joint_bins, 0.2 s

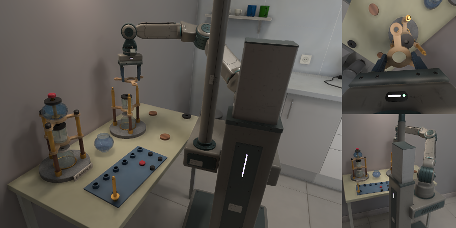R joints -42 57 79 77 -55 89 75, 151 575 276, -1 -1 -100, -65 76 0, 68. Torso joints 395. Base. Camera -848 70 622, 86 25 -44, 30 -95 4

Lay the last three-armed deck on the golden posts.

118 130 124 131 126 123 145 136 129 128 128 128
